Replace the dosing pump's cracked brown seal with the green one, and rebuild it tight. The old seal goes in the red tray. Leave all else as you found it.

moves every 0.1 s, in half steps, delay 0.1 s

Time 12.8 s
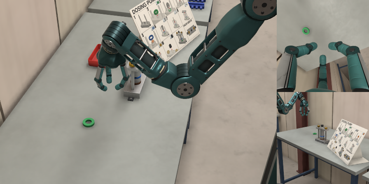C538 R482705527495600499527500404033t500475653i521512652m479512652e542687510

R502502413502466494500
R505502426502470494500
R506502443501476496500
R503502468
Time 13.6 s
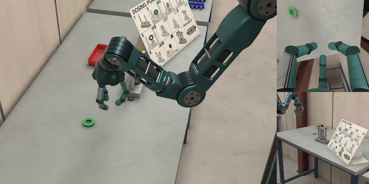C538 R483706507500600500552500415033t500475653i521512652m479512652e544688500

B500500493
B500500482
B500500468
R499500504 B500500456
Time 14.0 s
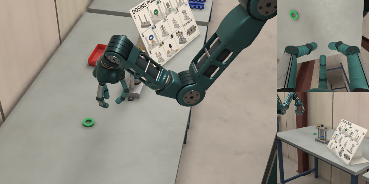C538 R483706511500600500549500413033t500475653i521512652m478512652e544688502

B500500445
B500500437
B500500431
B500500427
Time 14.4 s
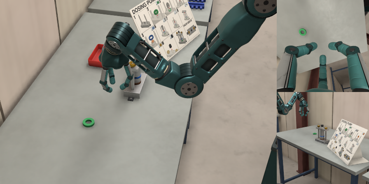C538 R487706532500600500533500406033t500475653i521512652m479512652e545688512

R502498501 B500500425
B500500425
B500500428
B500500433
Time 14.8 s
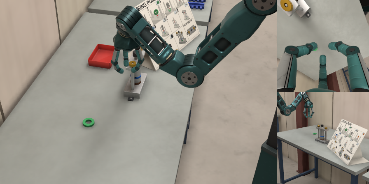C538 R497706559500600500511500401033t500475653i521512652m479512652e549688525

B500500440
R499500497 B500500450
B500500460
B500500472
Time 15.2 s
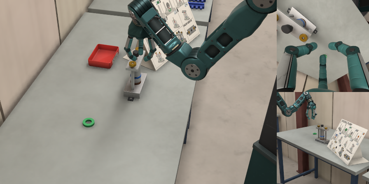C538 R508706576500600500494500400033t500475653i521512652m479512652e554688535

R498500499 B500500486
R497500498 B504500494
B516500492
B531500483
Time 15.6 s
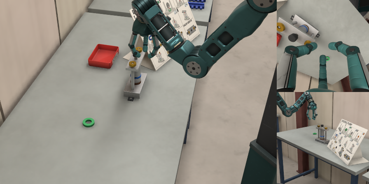C538 R511706581500600500489500401033t500475653i521512652m479512652e556688538

B544499475
R494508515 B551499470
B552499471
B545499474
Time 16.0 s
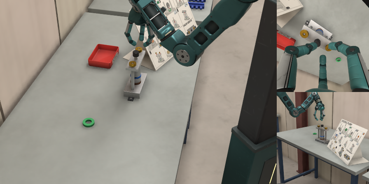C538 R507706605500600500482500402033t500475653i521512652m479512652e549688556

B532499480
B516500491
hold
hold
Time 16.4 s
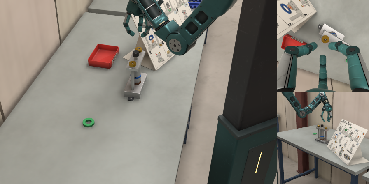C538 R505707621500600499477500403033t500475653i521512652m479512652e545688572

hold
hold
hold
hold
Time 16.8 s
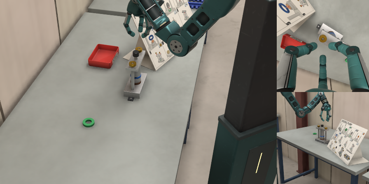C538 R506706619500600500477500403033t500475653i521512652m479512652e545688571

hold
hold
R501512496
R500530500
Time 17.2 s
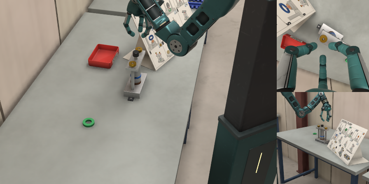C538 R506706619500600500477500403033t500475653i521512652m479512652e545688572

R500548500
R501558498
R501558496
R502554494
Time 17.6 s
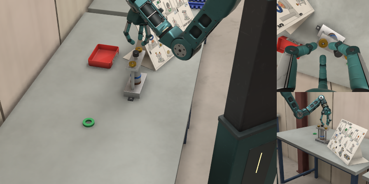C538 R506717619500600500477500403033t500475653i521512652m479512652e549691569

R501540496
R501526498
R500514500
hold
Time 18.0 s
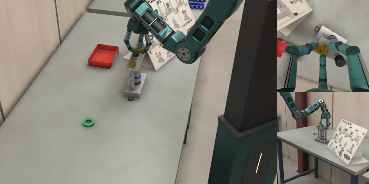C538 R506725618500600500477500403033t500475653i521512652m479512652e552692566

hold
hold
R486500517
R476500532
R503498538
